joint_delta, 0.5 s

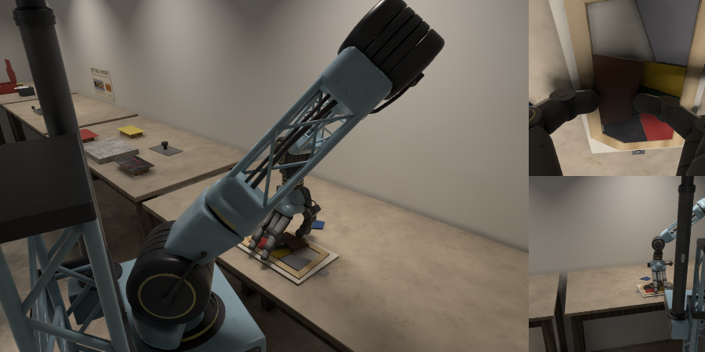R joints 26 44 71 132 -57 49 -103, 448 248 26, -3 1 -100, -99 -14 3, 38, tips 0 -32 158, 30 116 164, 0 30 160, -30 116 164. Torso joints 443. Base. Camera -39 -551 641, 42 82 -40, 88 -47 -3

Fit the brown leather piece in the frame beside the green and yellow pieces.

R495504492501493493506502t500499500i500500500m500501500r500500500 B500500500
